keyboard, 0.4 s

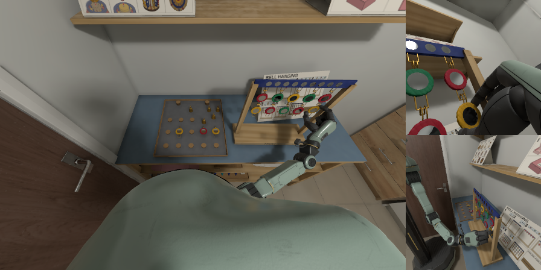R 564 510 472, 3 1 100, 73 -68 -2, 27, tips 20 24 149, 20 86 150, 8 54 76, -14 51 68. Base. Camera 1550, 0 84 54, 100 0 0

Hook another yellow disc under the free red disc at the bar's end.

> f6 s1 x15
